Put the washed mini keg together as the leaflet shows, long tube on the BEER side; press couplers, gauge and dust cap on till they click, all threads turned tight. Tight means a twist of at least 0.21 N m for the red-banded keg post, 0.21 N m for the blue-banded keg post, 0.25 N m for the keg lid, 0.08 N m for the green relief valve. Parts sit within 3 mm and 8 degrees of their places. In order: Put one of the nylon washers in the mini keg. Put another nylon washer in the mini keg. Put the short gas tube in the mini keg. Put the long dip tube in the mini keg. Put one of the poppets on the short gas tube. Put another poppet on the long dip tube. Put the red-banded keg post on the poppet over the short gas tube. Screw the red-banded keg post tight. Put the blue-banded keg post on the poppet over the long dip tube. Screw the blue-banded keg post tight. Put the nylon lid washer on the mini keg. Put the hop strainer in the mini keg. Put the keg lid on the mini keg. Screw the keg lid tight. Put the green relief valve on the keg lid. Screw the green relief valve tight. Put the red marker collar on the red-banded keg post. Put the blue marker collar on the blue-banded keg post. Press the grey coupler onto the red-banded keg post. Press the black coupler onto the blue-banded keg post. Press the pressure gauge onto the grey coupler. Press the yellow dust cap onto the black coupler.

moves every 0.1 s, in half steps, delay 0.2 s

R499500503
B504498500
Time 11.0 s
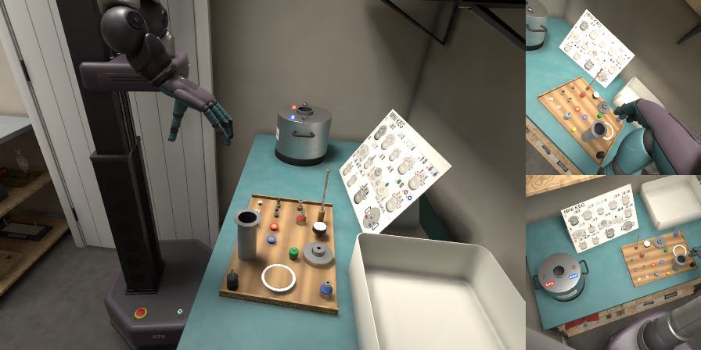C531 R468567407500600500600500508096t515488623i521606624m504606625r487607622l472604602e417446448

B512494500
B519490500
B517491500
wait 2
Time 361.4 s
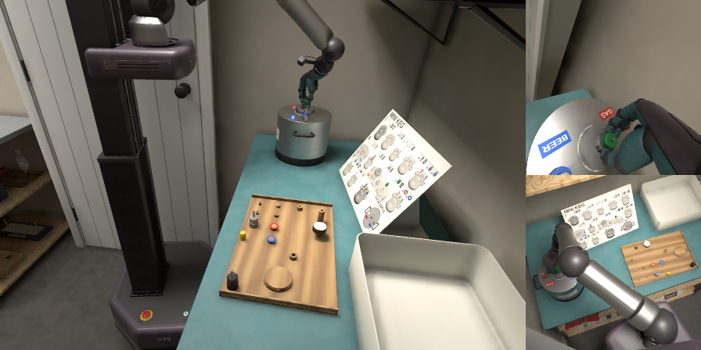C531 R545591556500600500461500592023t515524625i524562626m507563625r490540566l479539559e494480537

Rt501514496i499493497m499493497l501500497
R499498498500506500500t502518494i499490496m499490495r500500497l501500497
R499498498500518500500t502519494i498489496m500489495r500500497l501501497
R499498498500532500500t502520493i498488496m500488495
R497498499500544500500r500500497l500500498
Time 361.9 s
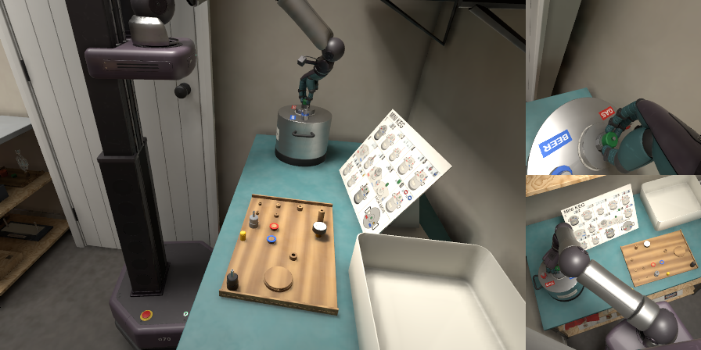C531 R545591556500600499463500593017t515530624i524561625m506562625r490540562l479539556e494480537

R497498499500552500500t501521493m499488495r500501497l500500498
R496498497500556500500l500500498
R498498496502556499500t501522492i498488496m499488495r500501498l500501498
R498498496502556499500t502523492r500501498
R498498496500556500500l500501499
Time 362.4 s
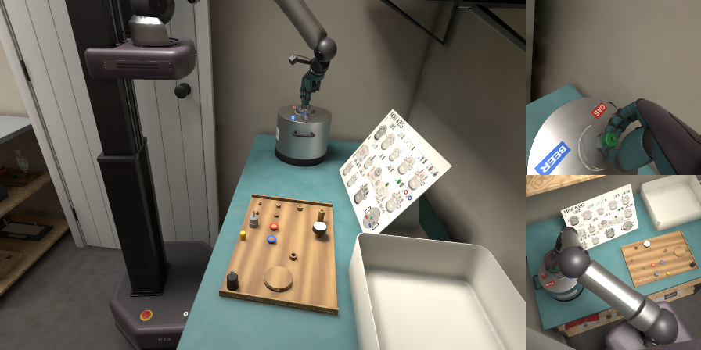C531 R545591556499600499493500600017t515529624i524561625m506561625r490541558l479540552e492475537

R497498499500556500500
R497498499499556498500m500487495r499501499l500501499
R497498499499556498500
R498498496499554498500
R498498496500554500500
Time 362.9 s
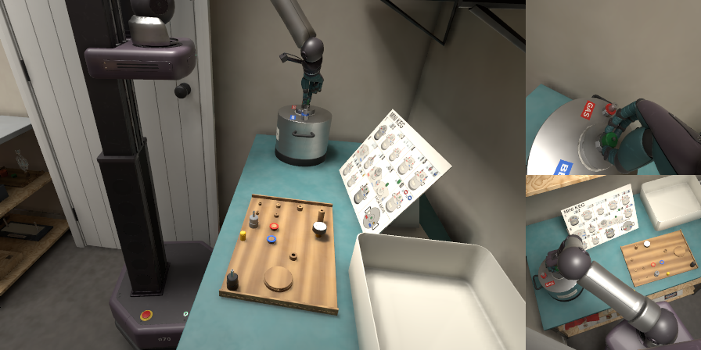C531 R545591556500600500531500595016t515529624i524560625m506561625r490542556l478541551e488470537

R498498496500548500500
hold
R498498496500518500500
Re494502510
Rt506524492m499486494r500501500
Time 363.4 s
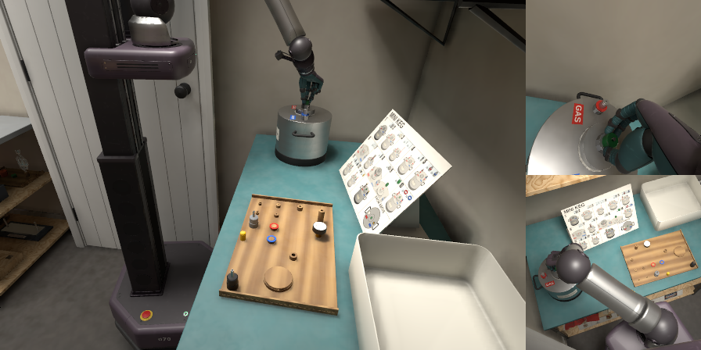C531 R545591556500600500559500581016t512529624i524559625m506562626r490542556l478542551e485465539

R498498496500500500500e502500499
hold
hold
hold
Rt507524491m500486493
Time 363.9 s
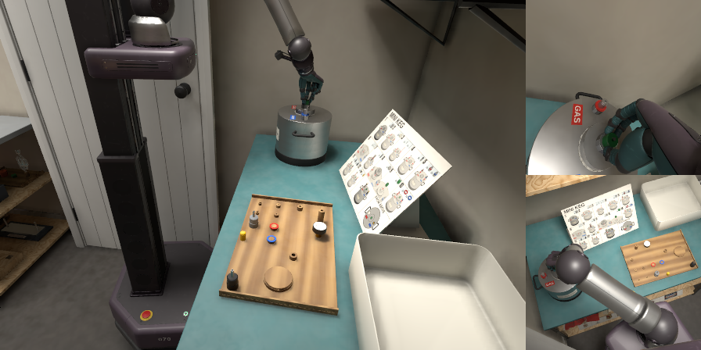C531 R545591556500600500560500580016t513529624i524559625m505561626r490543556l478542551e484465539

hold
R499498498500508500500
R499498498500518500500
R499498498500526500500
R498498496500530500500
R498498496500524500500
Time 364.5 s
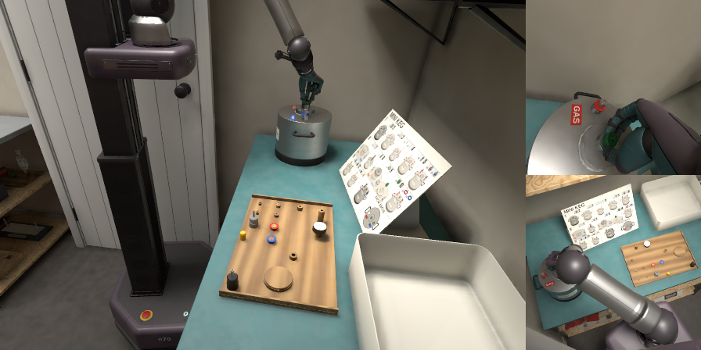C531 R545591556500600500564500577016t513529624i525559625m505561625r490543556l478542551e484465539

hold
Rt508524492i497489496
hold
hold
R499498498499516498500
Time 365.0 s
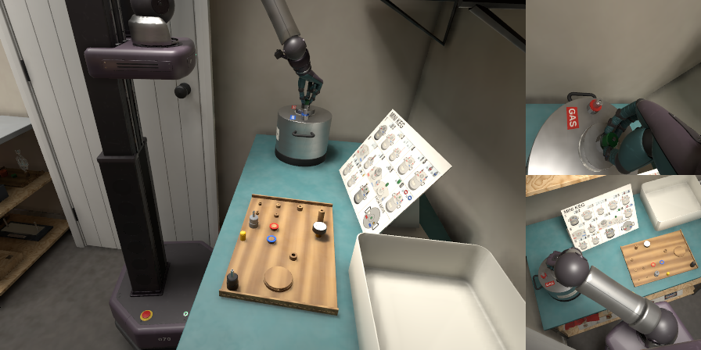C531 R545591556500600500573500569016t513530624i525559625m505561625r490543556l478542551e482464541

R498498496499528498500
R498498496500528500500
R498498496500518500500
R498498496
hold
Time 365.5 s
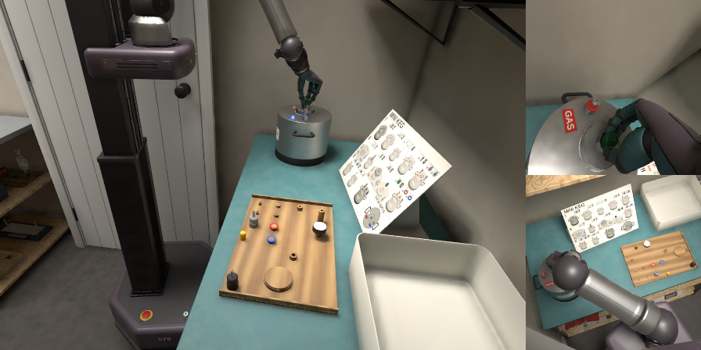C531 R545591556500600500580500560016t513530624i525559625m505561625r490543556l478542551e481464543

Rt509524492i497488496
hold
Rt507516495i498492497m500491496
Rt501504499i499498499m500498499
Rt500499500i500502500m500501500
Rt500496500i500504500m500503500
Rt500494500i500508500m500507500r500500501l500500501
Rt501494500i500508500m500507500r500498503l500499503
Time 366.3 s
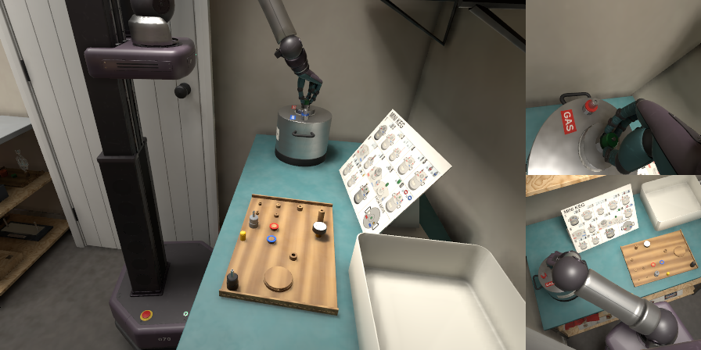C531 R545591556500600500581500558019t513528624i525561625m505563626r490543556l478542551e480464543

Rt502498500i499506500m501504500r500499503l501497504
Ri499502500r500498506l500499504
Rt501502500r500500504l500499502
Rr500500504l500500502
Rr500500502
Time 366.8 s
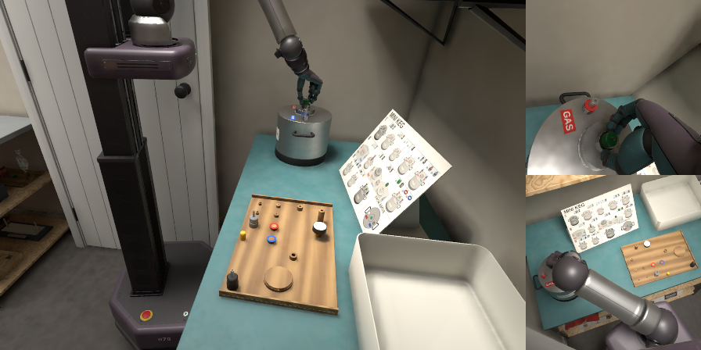C531 R545591556500600500581500558031t514523624i524570625m506569625r490541561l478540555e480464543

Rr500500502l501500502
Rr500500502
Rr500500502l501500502
Rr500499501l500500502
Rr500499501
Rl500500501
R499498498
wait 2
R499498498
hold
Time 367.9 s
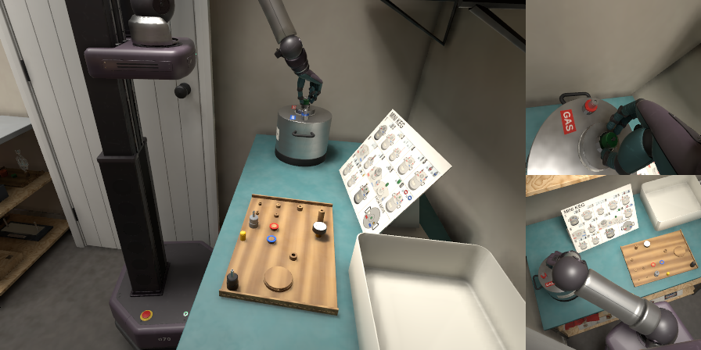C531 R545591556500600500581500558030t515524624i524569625m506569625r490540566l478539559e480464543

hold
R497472499t500496500i500503500m500504500
R496450491500502500500
R488442457500510500500m500503500e478450473
R477456418503518501500e481460476
R469486382503526501500e494482483
R464510364504528503500e512502488
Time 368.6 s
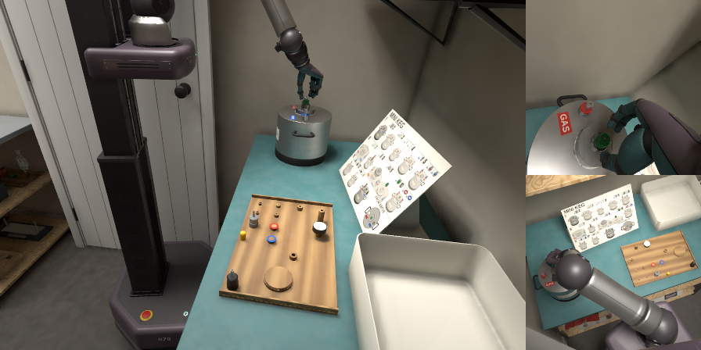C531 R545585553500600500583500556037t515521624i524572625m506573625r490540566l479539559e478459541

R462530358504530503500
R461540357504530503500
R462546358503530501500
R462550358503530501500e556552477
R463552360503530501500e560560473
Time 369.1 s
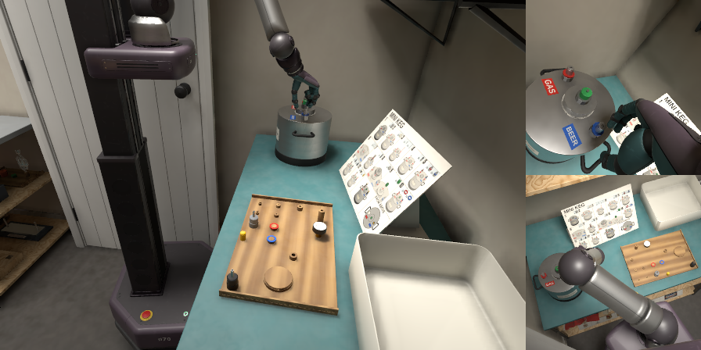C531 R538588527499600503592500539037t515521624i524572625m506573625r490540566l479539559e480458538

R463554360503530501500e564568462
R464556362503530501500e567572451
R463558360504530500500e568576440
R462560363504530500500
R462562363504530500500
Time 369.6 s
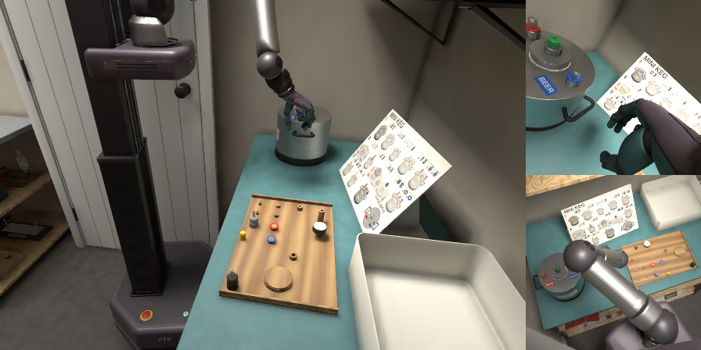C531 R531599500499600505598500519037t515521624i524572625m506573625r490540566l479539559e492470532

R463562365503530501500
R463562365503530501500e551584408
R463564365502530499500e544584403
R464566366504530498500e537588402
R462568367504530498500e528586393
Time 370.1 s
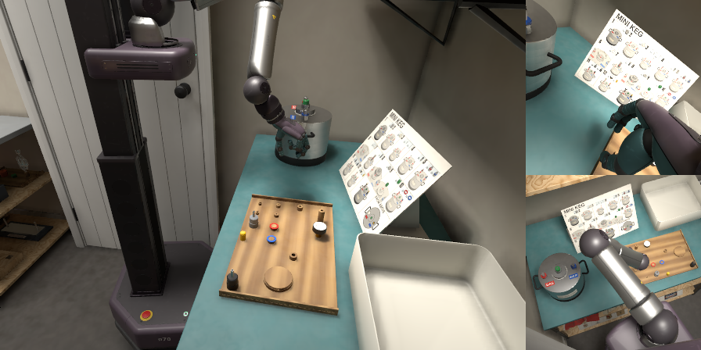C531 R524611473500600508600500499037t515521624i524572625m506573625r490540566l479539559e505485516

R463568369504530498500e518586391
R463570371504530498500e509584391
R464572373502530499500e501582393
R464576377502528499500e493582399
R468574389502528499500
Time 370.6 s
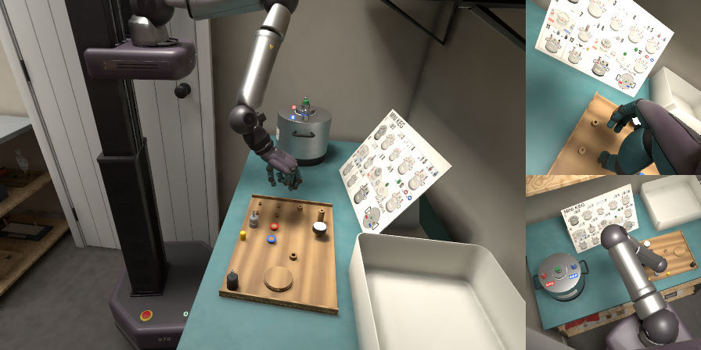C531 R518625447502599510598500478037t515521624i524572625m506573625r490540566l479539559e510503494

R474568415502522499500
R482558444502516499500
R491538473
hold
hold
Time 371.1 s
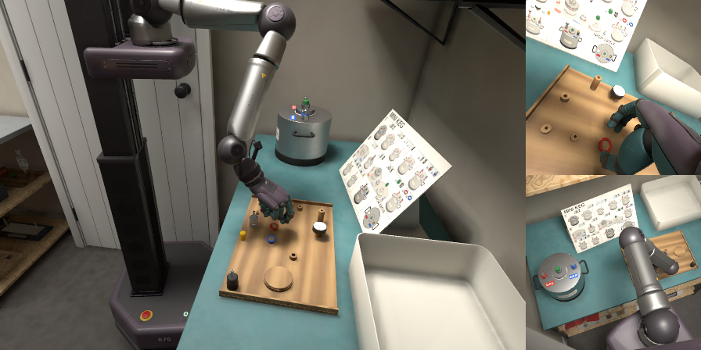C531 R513639428504599512593500463037t515521624i524572625m506573625r490540566l478539559e508517477

hold
hold
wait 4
R498512501
R498526501
R496534502
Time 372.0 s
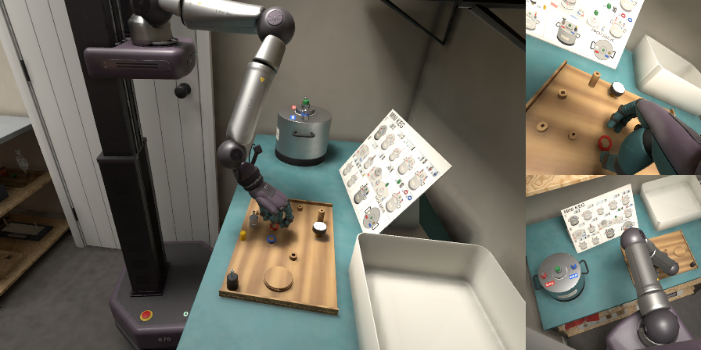C531 R513640428504599511593500463037t515521624i524572625m506573625r490540566l478539559e508519475

R498530501
R498520501
hold
hold
Rt500504500i500496500m500496500
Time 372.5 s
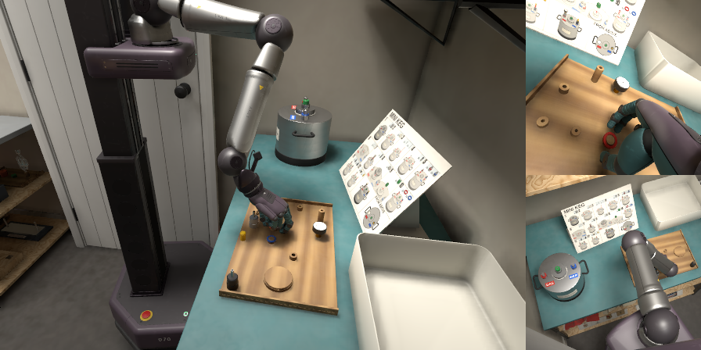C531 R513646428505599511593500463037t515521624i524572625m506572625r490540566l479539559e507523474

hold
Ri500496500m500496500
Rt500503500i500496500m500496500
Rt500503500i500496500m500496500
Ri500496500
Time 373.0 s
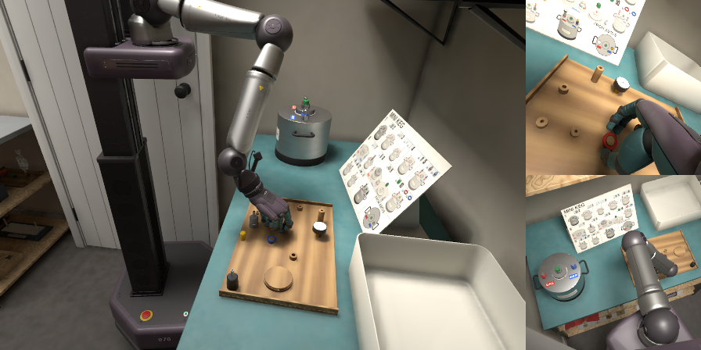C531 R513646428505599511593500463029t515524624i524568625m506569625r490540566l479539559e507524474

Rt500503500i500496500m500496500
Rt500500501i500496500m500496501
Rt500498500i500495500
Ri500501500m500496501
Rm500495500
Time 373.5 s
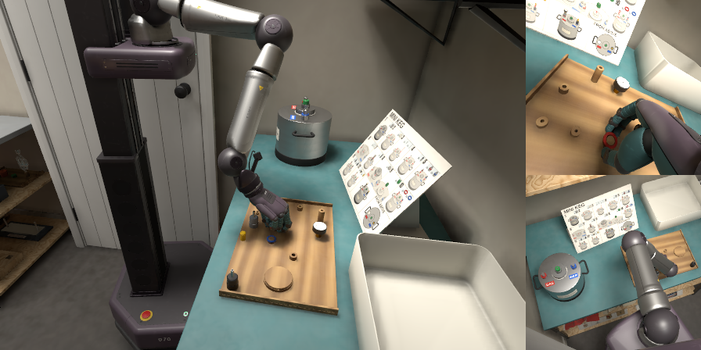C531 R513646428505599511593500463023t515526625i524563625m506564625r490540566l479539559e507524474

Ri500502500m500495500
Rt500502500i500499500m500499500
Rt501507499i499496499m500499499r500500499
Rt501512497i499494498m500497498r500500497l501500497
Rt501514497i499494498m499494498
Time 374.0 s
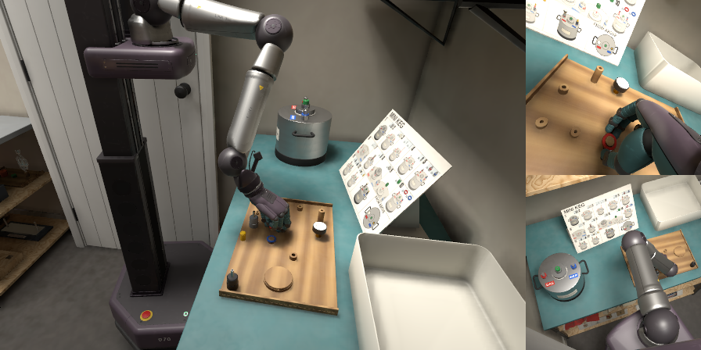C531 R513645428505599511593499463023t515524624i524563625m507561625r490540566l479539559e507523474

Rr500500497
Rt501511498r500500497l501500498
Rl501500498
Rm500494498r500500497l500500498
Rr500500497l500500498
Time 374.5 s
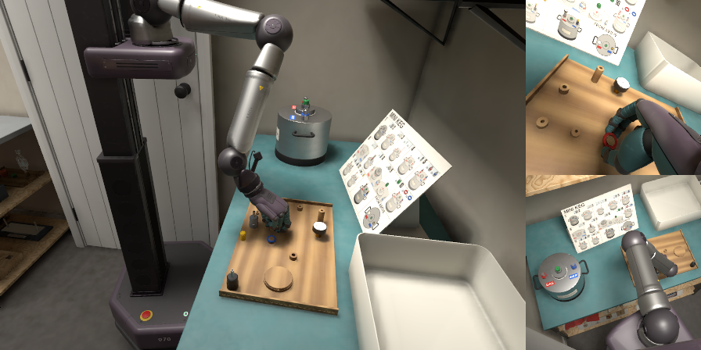C531 R513646428505599511593500463020t515527624i524561625m506562625r490540562l479539556e507523474

hold
Rt500511497r500501497l500501498
R494494501
R494482501
R497464508r500501499l500501499e509476518
R503446519500496500500e512458525
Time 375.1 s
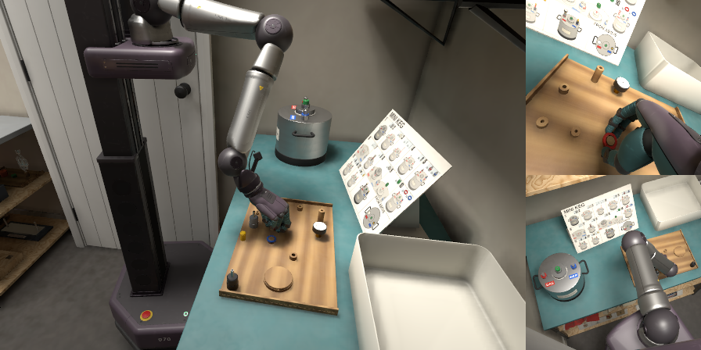C531 R513646428505599511593500463020t515527624i524561625m506562625r490541558l479540552e507523474

R509432542500490500500e516442541
R516420568500486500500r499501499l500501499e517428563
R522416594500482500500
R525416610500482500500
R527420618500480500500
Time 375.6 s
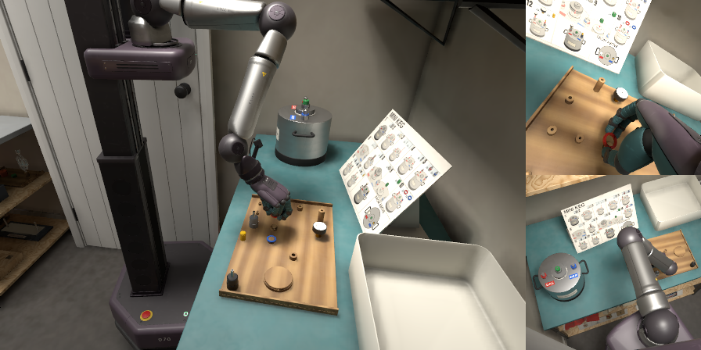C531 R514636433504599511594500466020t515527624i524562625m506562625r490542557l478541551e509515480

R527424623500480500500
R527426623502480499500e488414599
R528430625502480499500e481416603
R528432626503480501500e472416603
R529434628501480502500e463414596
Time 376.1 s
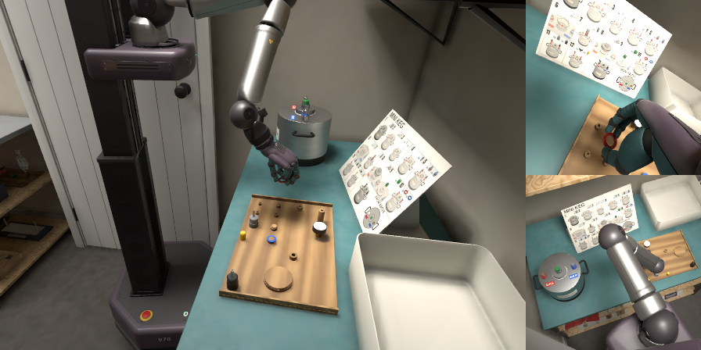C531 R519620456503599511598500479020t515527624i524562625m506562625r490542556l478542551e510498499

R529436628500480500500e456414593
R529438628500480500500e449414587
R529438628500482500500e443418579
R530440630502480499500e439420572
R528442631502480499500e436422565
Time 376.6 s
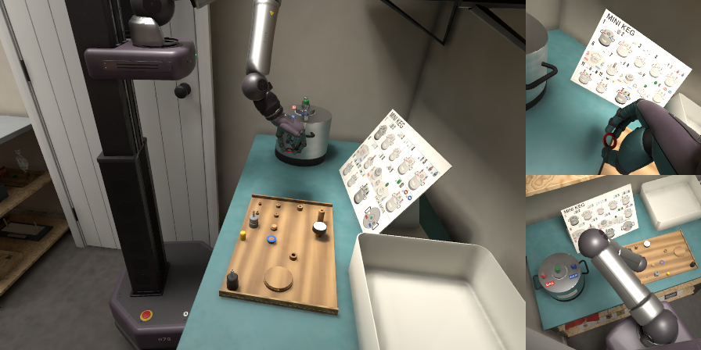C531 R525607481501599512600500492020t515527624i524562625m506562625r490542556l478542551e502481518

R528444631500480500500e434428557
R531446632500480500500e434432548
R531446632500480500500e433438542
R532448634502480499500e438444533
R531450632500482500500e442450526
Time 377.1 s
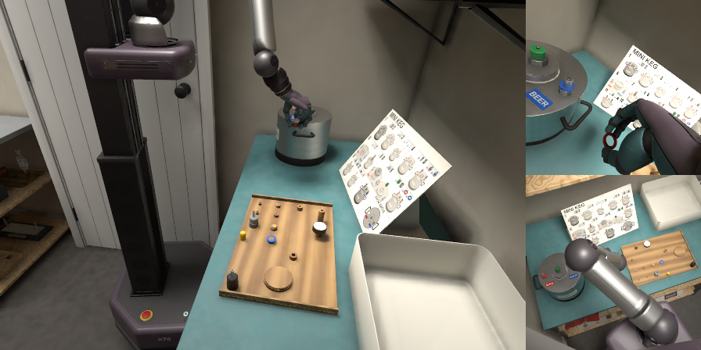C531 R532595507500599512600500505020t515527624i524562625m506562625r490542556l478542551e490466531

R530452634500482500500e450458520
R530454634500482500500e458464514
R531458636502480499500e469472509
R533462635502480499500e479482503
R534468637502480499500e489492501
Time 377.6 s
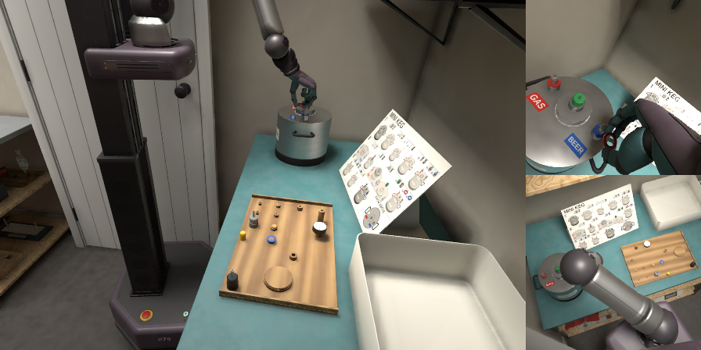C531 R538586534498599511598500518020t515527624i524562625m506562625r490542556l478542551e478456537

R532476638500480500500
R530492634500480500500
R530514625500482500500
R523534598500486500500
R515546562502490499500
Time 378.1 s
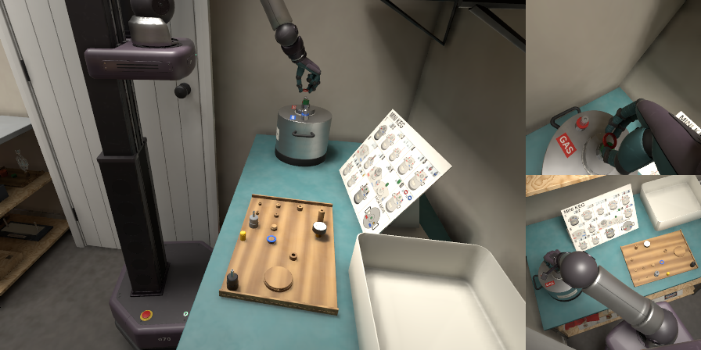C531 R544581562496599511595500532020t515527624i524562625m506562625r490542556l478542551e476454537

R505542529
R498528510502496499500
R498512501
hold
hold
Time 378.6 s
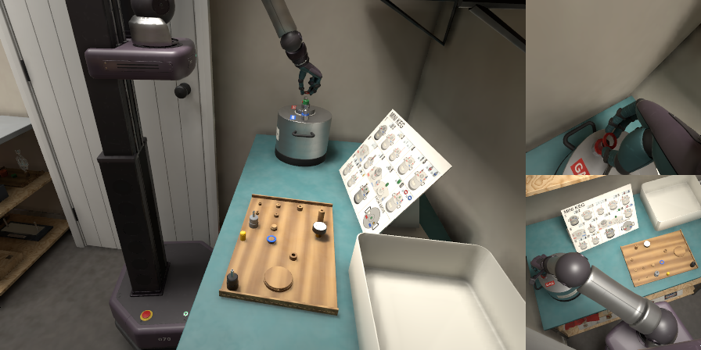C531 R548588576495599511592500539020t515527624i524562625m506562625r490542556l478542551e481462541

hold
hold
hold
R497498495
hold
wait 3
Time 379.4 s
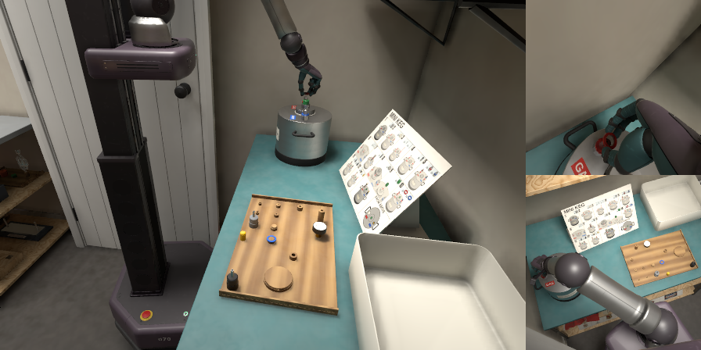C531 R548589575495599511592500539020t515527624i524562625m506562625r490542556l478542551e481463541

R496500497499500498500
R496504497496500495500
R496508497495500494500
R497508499495500494500
R497508499
R499506498
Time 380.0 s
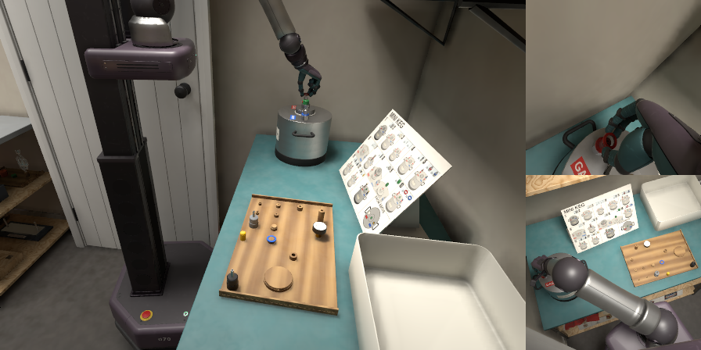C531 R548590575497600509592499539020t515527624i524562625m506562625r490542556l478542551e479464544

R499506498
R498506496t499510498m500493497r500501500
hold
R496504497
R496504497
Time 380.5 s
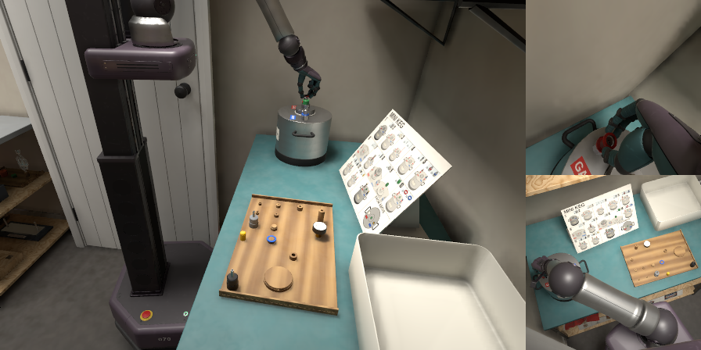C531 R548591575499600508592498539020t514527624i524561625m506562625r490542556l478542551e478466547

Rt502512497
R499502498
R499502498
hold
hold
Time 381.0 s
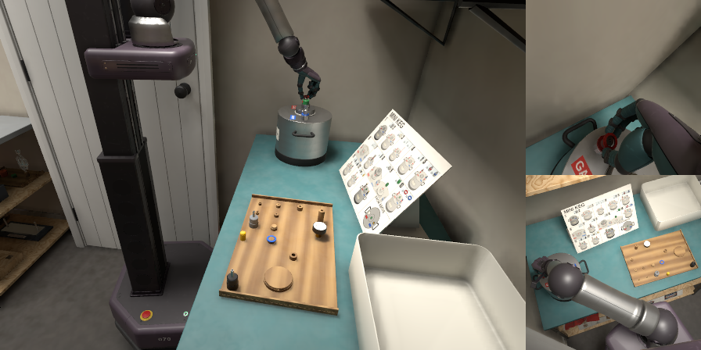C531 R548592575499600508592498539019t514527624i524561625m506561625r490543556l478542551e478466548

R499498498
hold
hold
Rt502508498i499496500
R497496499t502508498m500497500
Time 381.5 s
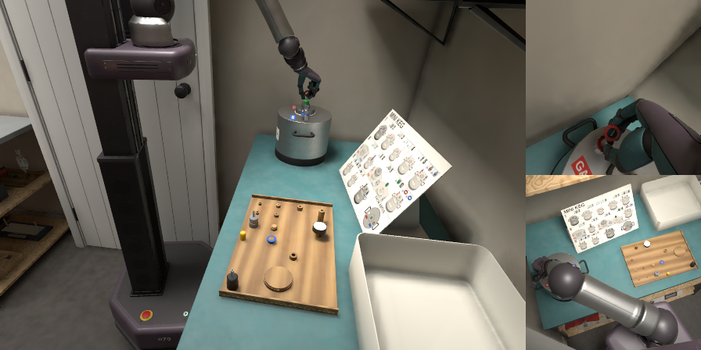C531 R548592575498600508592498539010t514532623i523558624m506557623r490543556l478542551e478467548

hold
Rt501509498i500496499m500496500
Rt501506499i500497499m500497499
Rt500501500i500499500m500500499
Rt500498500i500502500m500502499
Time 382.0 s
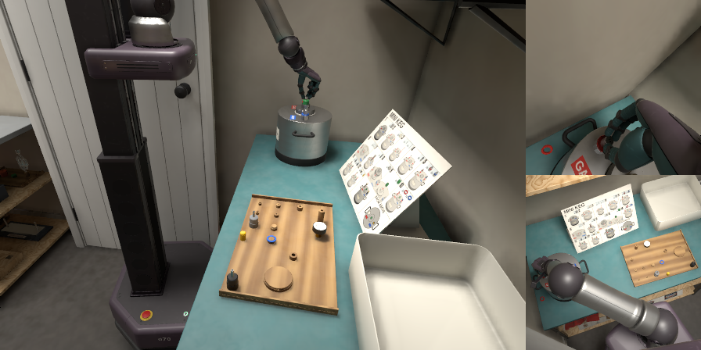C531 R548592575499600508592498539009t514533623i523557625m506556624r490543556l478542551e478467548

Rt500496500i500504500m500504500
Rt500493500i500510500m500510500r500500501l500500501
Rt501492500i500511500m500511501r500499502l500498504
Rt501496500r500498506l500499503
Rm500504501r500499504l500499504
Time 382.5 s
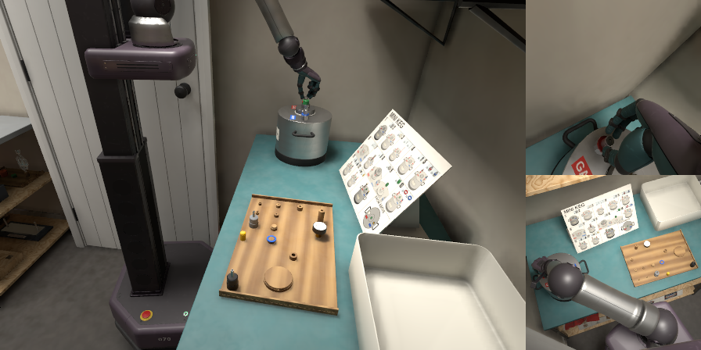C531 R548592575499600508592498539022t514527624i523563625m506563624r490543557l478542551e478467548

Rt500500501i500501501
Rr500498503l501498504
Rr500498504
Rl501499503
Rr500500502
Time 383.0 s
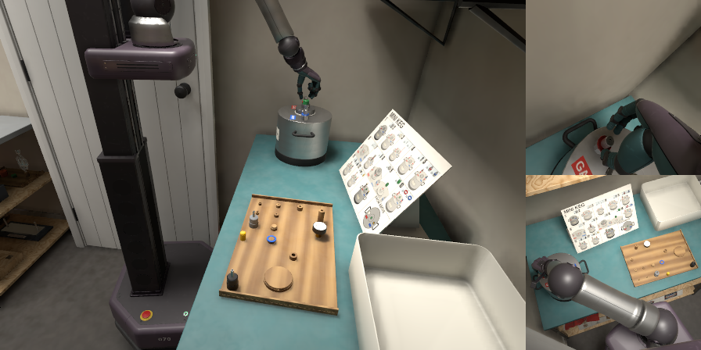C531 R548592575499600508592498539031t515524624i523569626m506569625r490540563l478539557e478467548

Ri501501500r500501501
Rr500501501
R498482496
R498458496500502500500
R510424493500512500500
R524398486497526499500
R542382477496540500500
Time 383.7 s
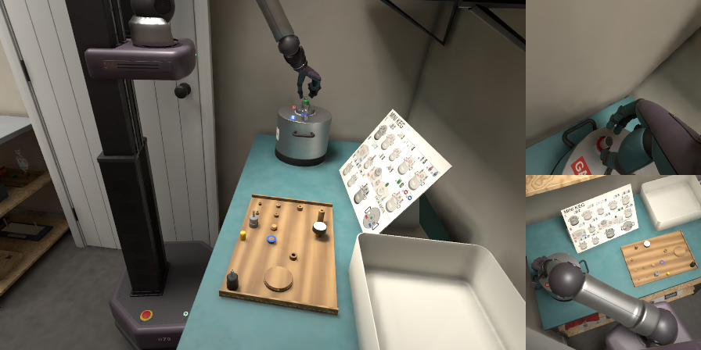C531 R548590575499600508592498539031t515524625i524570626m506569625r490540566l479539559e478465547

R555376471493546499500
R566378466491550500500
R573380462492550502500
R575390461492548502500
R573400462495544503500
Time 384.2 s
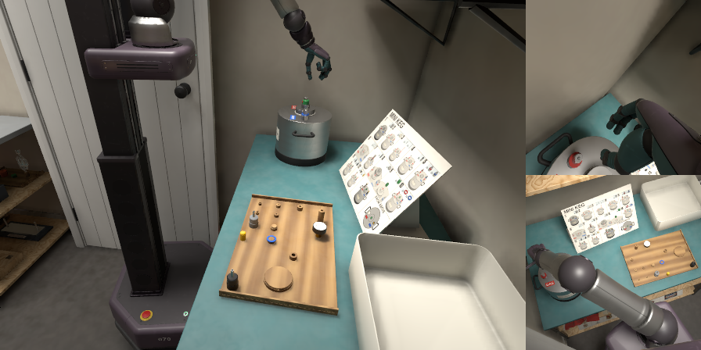C531 R556569571501600505599499516031t515524625i524570626m506569625r490540566l479539559e473452539

R562430467494536501500
R549460474496528500500
R531486481497518499500
R514496488
R504498494500504500500
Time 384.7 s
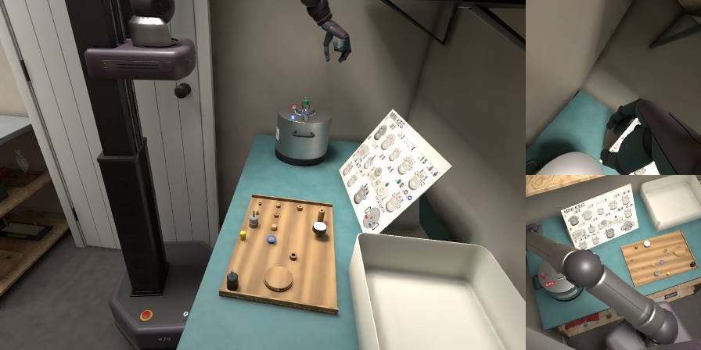C531 R570551565500600501599500487031t515524625i524570626m506569625r490540566l479539559e474450535

hold
hold
hold
R508496480500508500500
R516498461500516500500e513506491
R530514434500526500500
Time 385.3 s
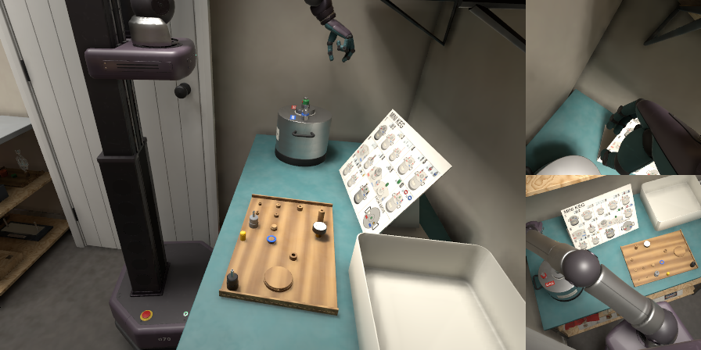C531 R572551563500600500598500483031t515524625i524570626m506569625r490540566l479539559e475452535

R537538417500532500500
R544562407500536500500
R545576405500538500500
R542584408500540500500
R540588409499540498500
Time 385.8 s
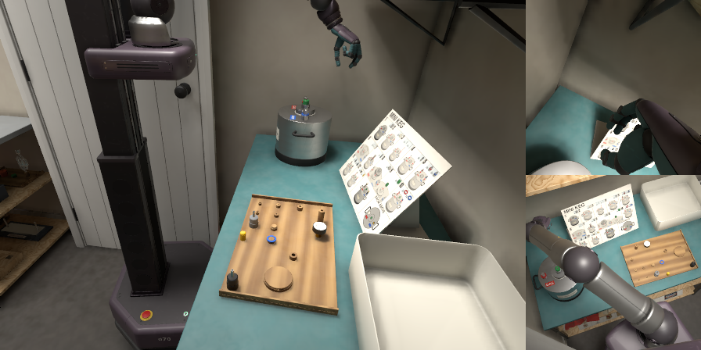C531 R578555552500600500594500467031t515524625i524570626m506569625r490540566l479539559e480456534

R536588418499538498500
R532586429499534498500
R523574447500528500500
R512560465500522500500
R504536480
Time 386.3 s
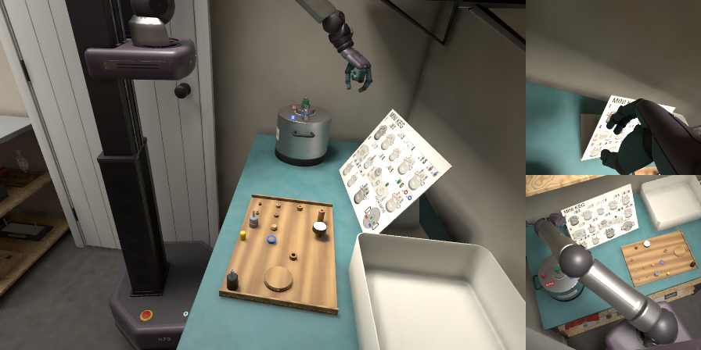C531 R586573535500600500582500443031t515524625i524570626m506569625r490540566l479539559e490470536

R500518491
hold
hold
hold
hold
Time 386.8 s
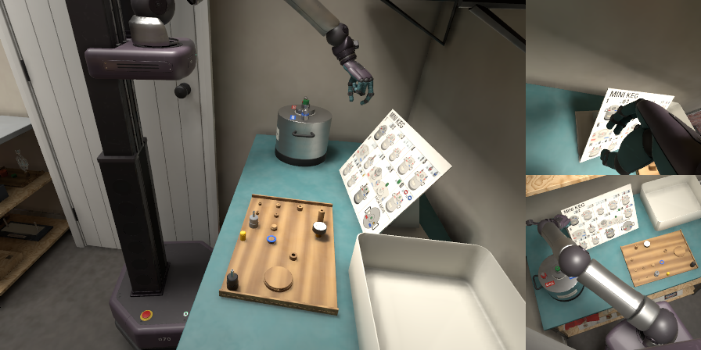C531 R588581531500600500576500436031t515524625i524570626m506569625r490540566l479539559e493478536

R485486496502494499500
R471470494502486499500
R450450493500474500500
R434434492500466500500
R422424491500458500500
R415418490500454500500
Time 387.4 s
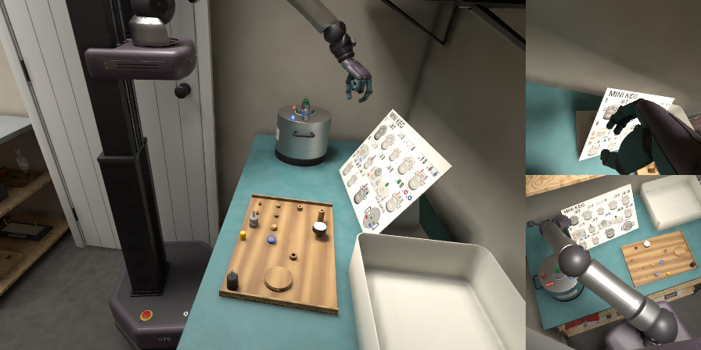C531 R585578531500600500580500440031t515524625i524570626m506569625r490540566l479539559e491472536

R411414490500452500500
R408414489500452500500
R408412489500452500500
R410414489501452502500
R410414489501452502500
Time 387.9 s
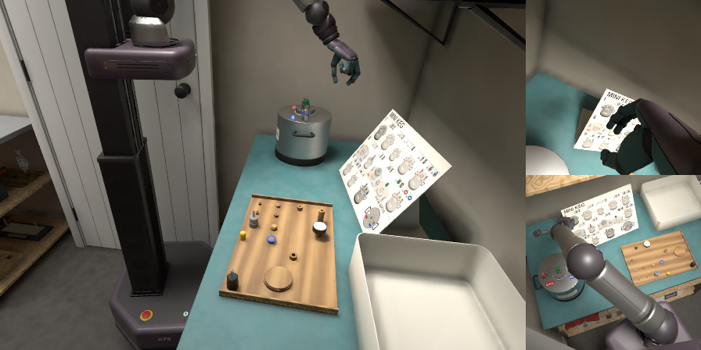C531 R569562529501600500594499467031t515524625i524570626m506569625r490540566l479539559e477450530

R412414489501452502500
R415416490500454500500
R422422491500458500500
R434436492500466500500
R450452493500474500500
